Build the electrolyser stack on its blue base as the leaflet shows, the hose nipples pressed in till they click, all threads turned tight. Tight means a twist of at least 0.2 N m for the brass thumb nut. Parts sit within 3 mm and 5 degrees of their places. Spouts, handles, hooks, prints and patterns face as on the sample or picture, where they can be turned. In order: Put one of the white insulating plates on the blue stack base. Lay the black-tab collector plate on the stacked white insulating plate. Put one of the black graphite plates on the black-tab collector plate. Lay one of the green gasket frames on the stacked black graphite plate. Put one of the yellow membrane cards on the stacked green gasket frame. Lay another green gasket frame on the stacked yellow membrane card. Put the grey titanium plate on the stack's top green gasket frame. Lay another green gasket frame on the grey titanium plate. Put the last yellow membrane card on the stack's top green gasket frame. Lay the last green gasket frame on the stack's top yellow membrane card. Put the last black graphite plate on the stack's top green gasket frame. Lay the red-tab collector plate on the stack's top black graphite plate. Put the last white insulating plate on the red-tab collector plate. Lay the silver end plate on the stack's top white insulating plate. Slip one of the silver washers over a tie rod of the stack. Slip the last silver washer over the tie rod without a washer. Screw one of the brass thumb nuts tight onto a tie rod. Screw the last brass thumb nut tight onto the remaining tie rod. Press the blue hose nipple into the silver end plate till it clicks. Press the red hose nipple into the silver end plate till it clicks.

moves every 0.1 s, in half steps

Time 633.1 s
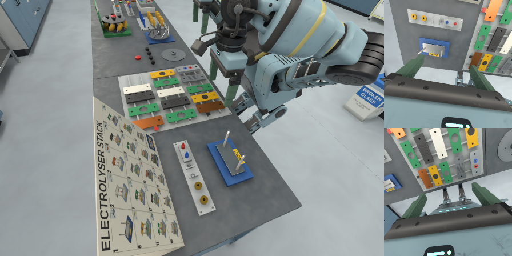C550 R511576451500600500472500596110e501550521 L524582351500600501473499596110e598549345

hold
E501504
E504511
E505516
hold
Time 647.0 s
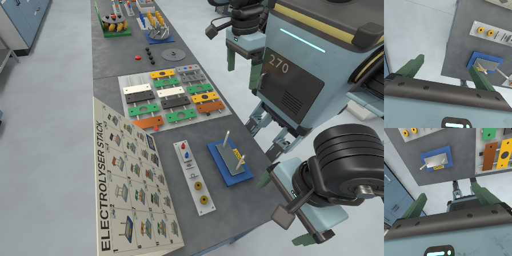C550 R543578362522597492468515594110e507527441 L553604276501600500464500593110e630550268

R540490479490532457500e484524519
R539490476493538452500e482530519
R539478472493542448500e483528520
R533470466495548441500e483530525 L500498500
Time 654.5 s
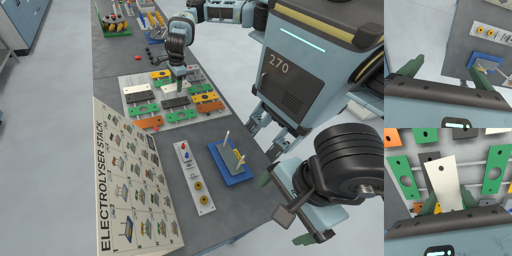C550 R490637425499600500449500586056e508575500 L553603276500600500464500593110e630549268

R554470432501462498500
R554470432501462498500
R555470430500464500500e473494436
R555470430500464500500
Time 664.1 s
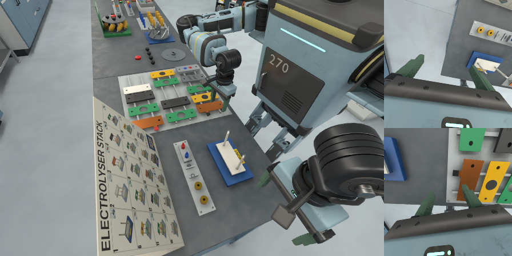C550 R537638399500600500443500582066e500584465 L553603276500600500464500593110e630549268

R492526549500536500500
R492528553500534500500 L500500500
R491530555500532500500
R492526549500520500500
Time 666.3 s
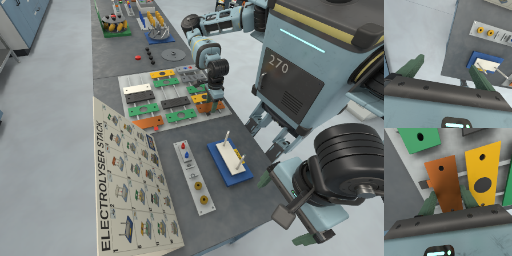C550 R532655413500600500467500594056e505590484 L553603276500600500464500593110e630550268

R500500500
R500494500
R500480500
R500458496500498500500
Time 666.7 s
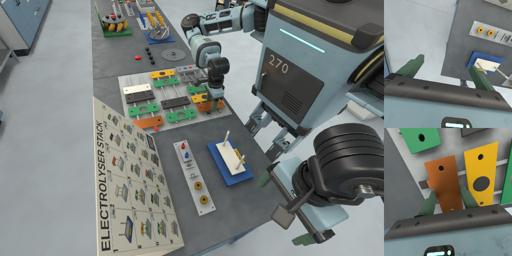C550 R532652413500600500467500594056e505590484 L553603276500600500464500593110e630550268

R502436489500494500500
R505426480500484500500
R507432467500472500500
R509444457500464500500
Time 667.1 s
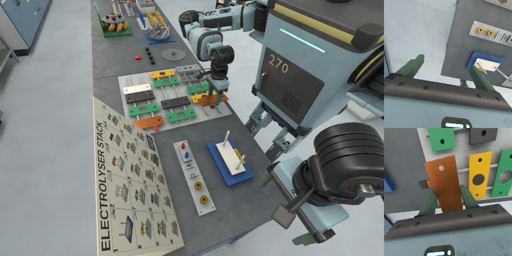C550 R534638408500600500453500588056e502584479 L553603276500600500464500593110e630549268

R508454454500462500500e483474442
R509458452500462500500e486472441
R509458452500462500500
R509460452500460500500
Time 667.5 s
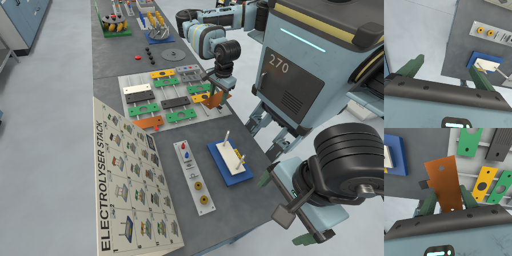C550 R535629397500600500430500571056e499579466 L553603276500600500464500593110e630549268

R509462449500460500500
R508466447500462500500
R509470445500462500500
R512474444498462499500
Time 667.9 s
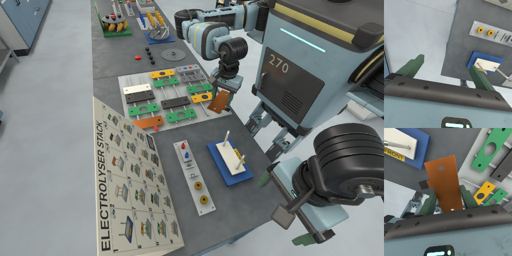C550 R537623386500600501412500548056e498575454 L553603276500600500464500593110e630549268

R511476442497462501500
R511480442499462502500
R512484440500462500500
R510490439500462500500
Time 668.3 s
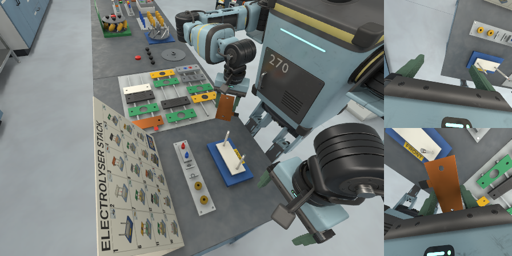C550 R540619373500600500402500521056e500572440 L553603276500600500464500593110e630549268

R510494439499462502500
R510496439499462502500
R510496439500462500500
R512498440500462500500
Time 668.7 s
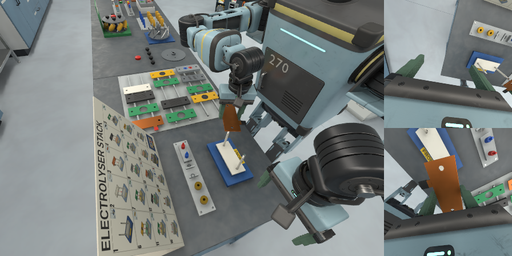C550 R542618360500600501400500493056e503571428 L553603276500600500464500593110e630549268

R512498440497460501500
R511498437497462501500e526488448
R511498433500468500500e530486444
R512500435500476500500
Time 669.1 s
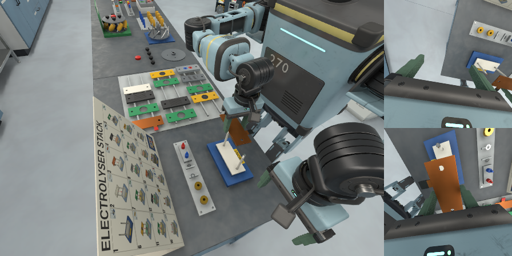C550 R544618346500600500405500467056e509569416 L553603276500600500464500593110e630549268

R511504446
R507508460
R504514477
R502516489500498500500
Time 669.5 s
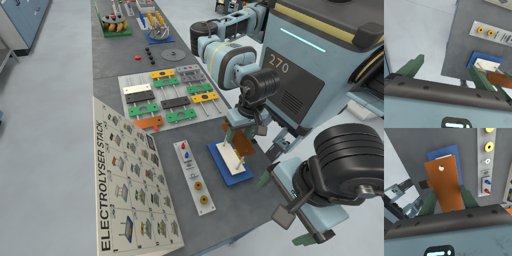C550 R546621339500600500407500465056e514570409 L553603276500600500464500593110e630549268

R500514496
R499508497
R501504498
hold
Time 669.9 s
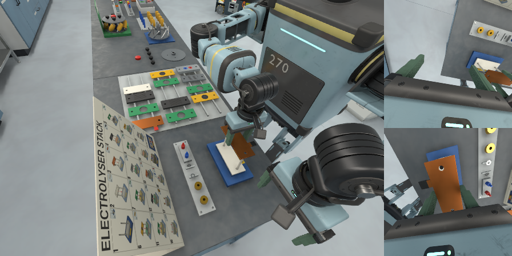C550 R546623338500600500407500464056e515571409 L553603276500600500464500593110e630549268

hold
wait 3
R499502502
R501508503
R502510501
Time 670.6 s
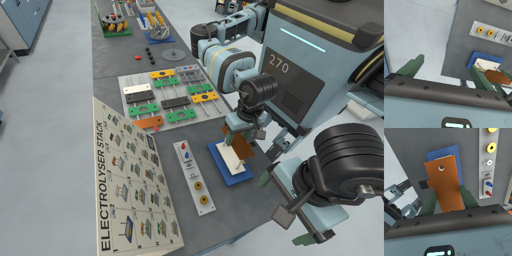C550 R546624338500600500407500464056e515572409 L553603276500600500464500593110e630549268

R500508500
hold
hold
hold
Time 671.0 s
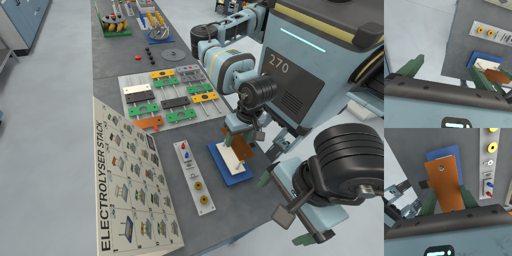C550 R546625338500600500407500464056e515573409 L553603276500600500464500593110e630549268

R500514500
R501534498
R501552498
R500558500
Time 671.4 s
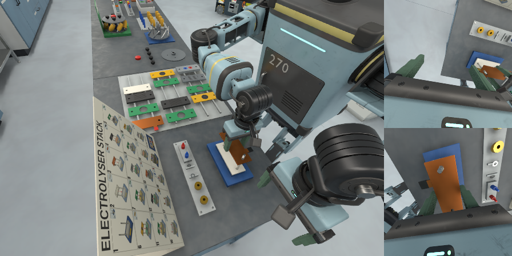C550 R546634338500600500407500464056e515576409 L553603276500600500464500593110e630549268

R500562500
R500560500e503526502
R500550500e503520502
R500536500e503516502
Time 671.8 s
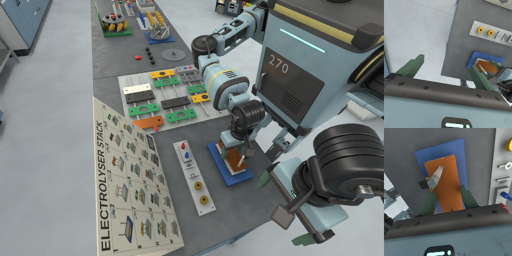C550 R546646338500600500407500464056e516582409 L553603276500600500464500593110e630550268

R500518500
R500510500500500500510
R500502500
hold
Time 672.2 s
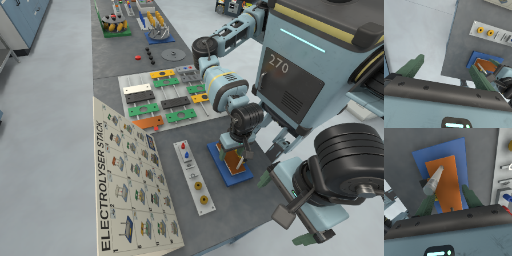C550 R546647338500600500407500464066e517584409 L553603276500600500464500593110e630549268

hold
hold
hold
R500484500
R500464500
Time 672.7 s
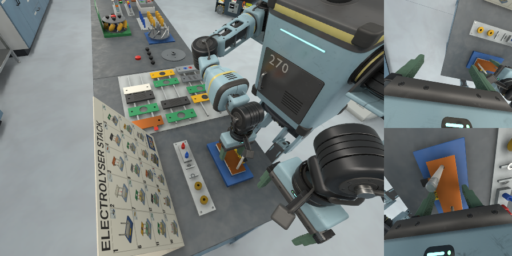C550 R546645338500600500407500464066e517583409 L553603276500600500464500593110e630549268

R500436500
R499416502
R495404509
R488406521500502500500e479446516
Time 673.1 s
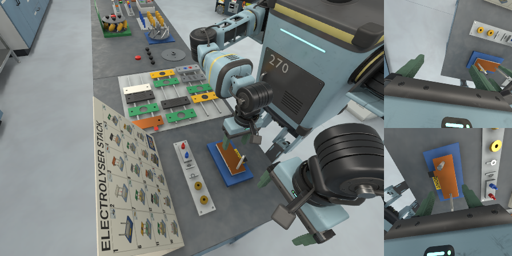C550 R545627339500600500407500464066e514576410 L553603276500600500464500593110e630549268

R471432546500508500500
R456464567500518500500
R452492571501528498500
R457500563501534498500
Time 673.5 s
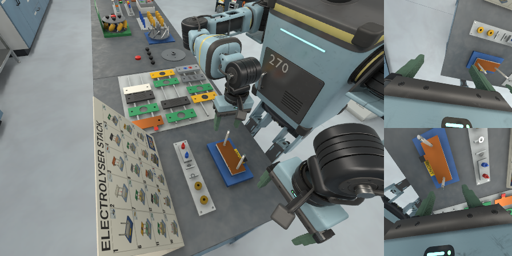C550 R536620353500600499402500479066e506571421 L553603276500600500464500593110e630549268

R461508559501536498500
R462510557500536500500
R462514557500536500500
R463516555502538501500e481504561
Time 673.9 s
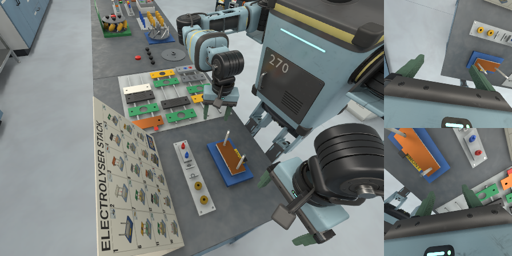C550 R528623365500600499400500506066e501573435 L553603276500600500464500593110e630549268

R463518555502538501500e485504561
R464518553500536500500e489508563
R464522553501536498500e491512564
R463524555501538498500
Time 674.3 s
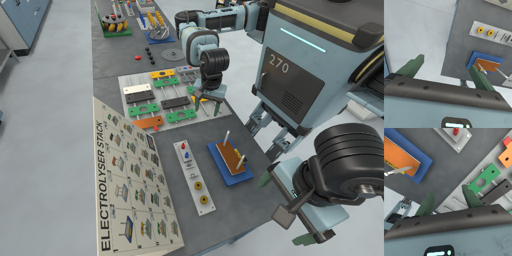C550 R521627376500600500406500533066e498575449 L553603276500600500464500593110e630549268

R463524555500538500500
R463522552500536500500
R464524553500536500500
R464524553500536500500
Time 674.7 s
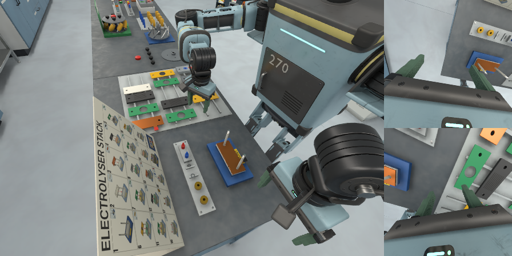C550 R513632388500600500418500558066e498578462 L553603276500600500464500593110e630549268

R464524553500536500500
R464526553500538500500
R464526553500538500500
R464524553500536500500e510498554
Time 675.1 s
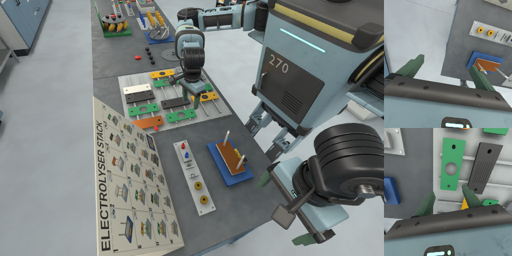C550 R505638399500600500438500578066e500580475 L553603276500600500464500593110e630549268

R464522553500536500500
R463524555500536500500
R461526559500534500500
R460526560500528500500
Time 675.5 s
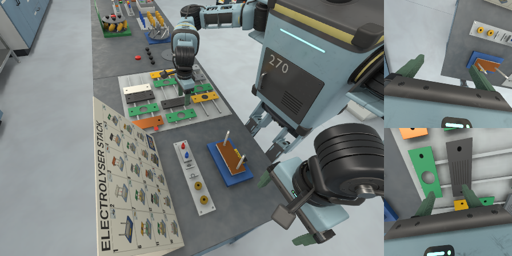C550 R497643411500600500459500591066e503580487 L553603276500600500464500593110e630549268

R466522550500518500500
R475516534
R488508516
R497502505
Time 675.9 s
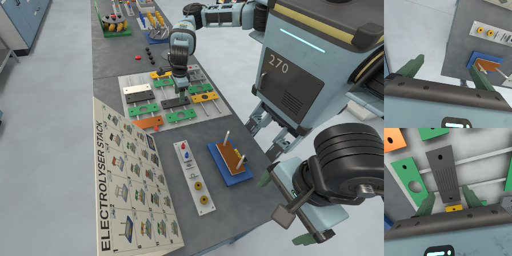C550 R493646418500600499464501593066e506580493 L553603276500600500464500593110e630549268

hold
R500500500
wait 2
R490506497
R481514493
R479526492502500501500
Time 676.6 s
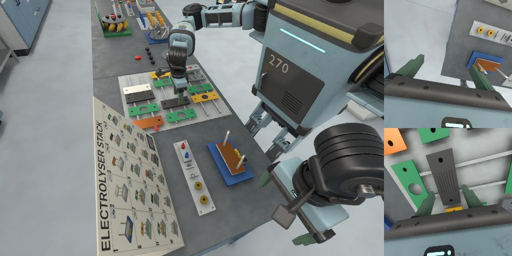C550 R491647417500600499464501593066e505581492 L553603276500600500464500593110e630549268

R485534494
R493530496
R496518500
R497508501
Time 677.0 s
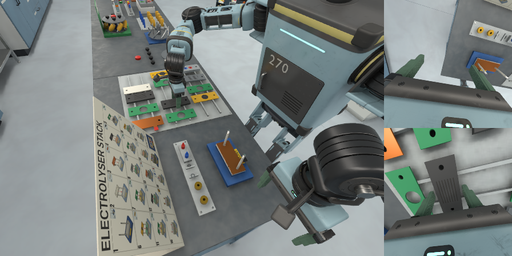C550 R489653416500600500464500593066e505583490 L553603276500600500464500593110e630549268

R500504500
hold
hold
R500500500500500500486
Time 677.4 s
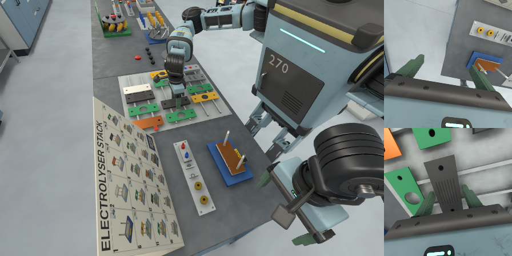C550 R489654416500600500464500593066e505583490 L553603276500600500464500593110e630549268

hold
hold
hold
R500498500
R500486500
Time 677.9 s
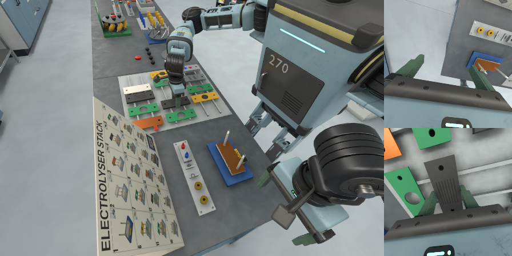C550 R489654416500600500464500593056e505583490 L553603276500600500464500593110e630549268

R501470498
R506448490500496500500e494474499
R517432480500490500500
R528432463500480500500
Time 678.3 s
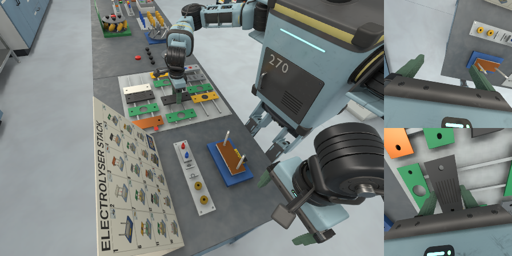C550 R490643414499600500461500592056e504579490 L553603276500600500464500593110e630549268

R539446449501470498500
R541456441500462500500
R541462441500460500500
R542464444500462500500
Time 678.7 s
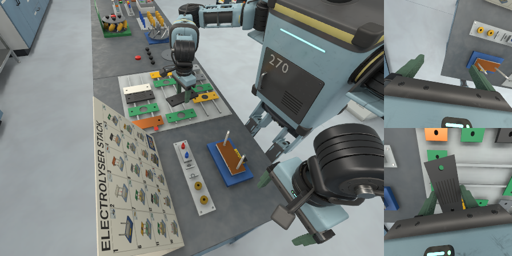C550 R499633403500600500439500579056e500577480 L553603276500600500464500593110e630549268

R541464445500462500500e487484444
R539464444500462500500e488482442
R542466443500462500500e490484441
R542468444500462500500e492488438
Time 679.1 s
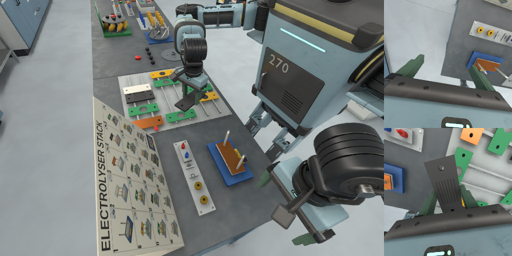C550 R508626391500600500419500559056e498574467 L553603276500600500464500593110e630549268

R540468442500460500500e495486437
R543474442499460497500e499488434
R544474440498462499500
R544480440500462500500
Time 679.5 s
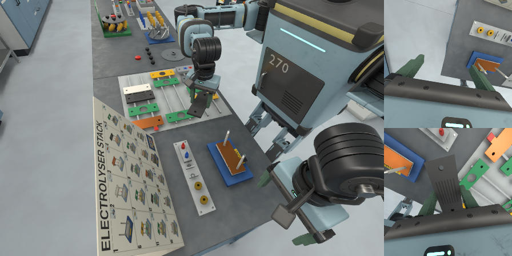C550 R517620378500600500406500533056e497571453 L553603276500600500464500593110e630549268

R544484440500462500500
R545486438499462502500
R545490438499462502500
R545496438500462500500
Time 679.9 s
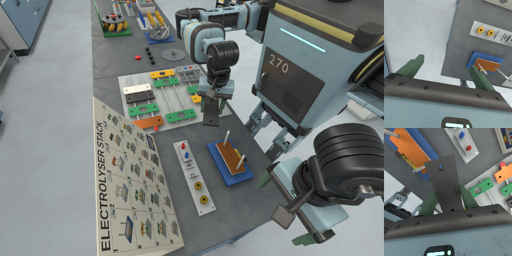C550 R526617365500600500400500505056e500570437 L553603276500600500464500593110e630549268

R545498438500462500500
R545498438500462500500
R546498437500462500500e529490434
R547500435498468499500e532490433
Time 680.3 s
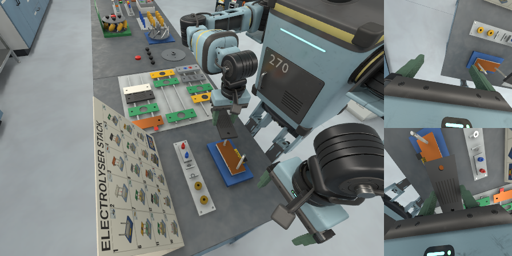C550 R536617352500600501403500476056e506569422 L553603276500600500464500593110e630549268

R546500437497474501500
R539504449499484502500
R530506460
R519512476
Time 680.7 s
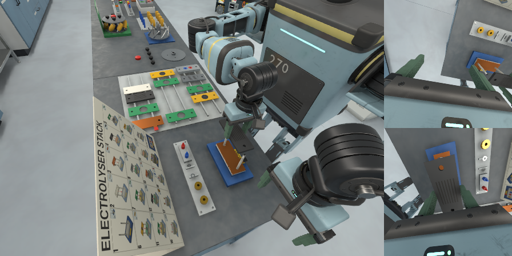C550 R544618340499600500407499464056e513568411 L553603276500600500464500593110e630549268

R510516487
R504516493
R502514497
hold
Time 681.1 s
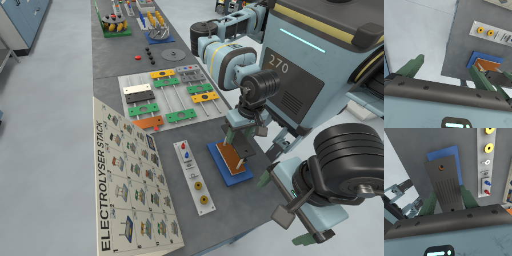C550 R546621338500600500407499464056e514570409 L553603276500600500464500593110e630549268

hold
hold
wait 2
R498502499
R498504499501500498500
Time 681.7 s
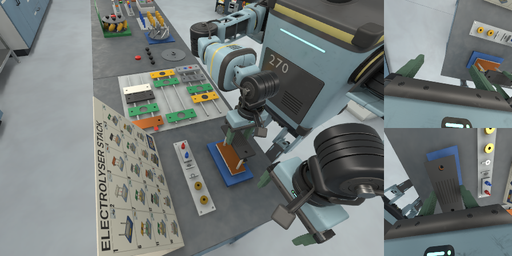C550 R546622338500600500407500464056e514570409 L553603276500600500464500593110e630549268

R499508502
R500510500
R500508500
hold
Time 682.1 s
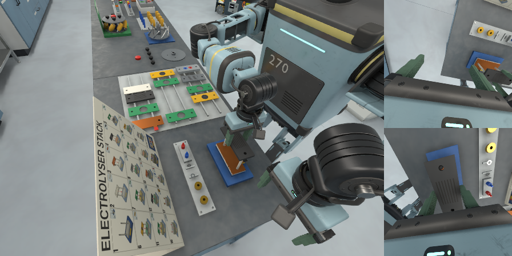C550 R546624338500600500407500464056e514572409 L553603276500600500464500593110e630549268

hold
R500518500
R499536502
R499552502
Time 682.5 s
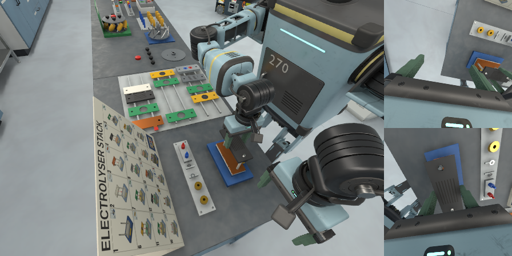C550 R546629338500600500407500464056e514574409 L553603276500600500464500593110e630549268

R500560500
R500566500
R500564500e506526501
R500552500
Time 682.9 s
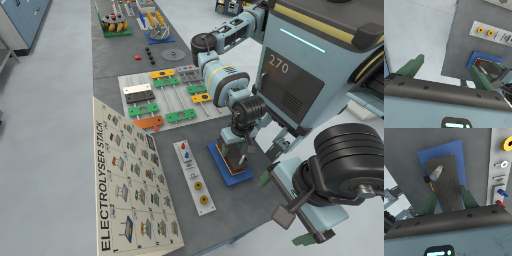C550 R546642338500600500407501464056e516581410 L553603276500600500464500593110e630549268

R500536500
R500522500
R500510500500500500510
hold
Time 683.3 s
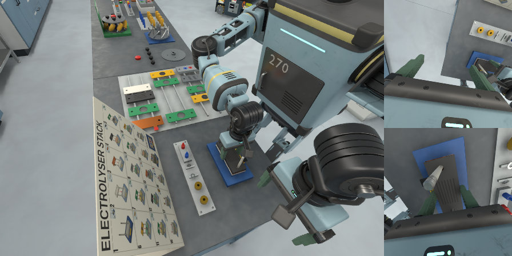C550 R546647338500600500407500464064e516583410 L553603276500600500464500593110e630549268

hold
hold
R500500500
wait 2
R500482500
R500462500
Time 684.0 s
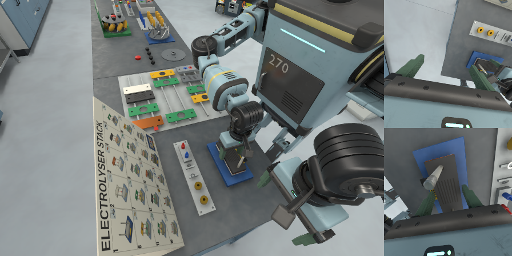C550 R546645338500600500407500464066e516583410 L553603276500600500464500593110e630549268

R500434500
R499412502
R489400515
R478408529500502500500e473448526
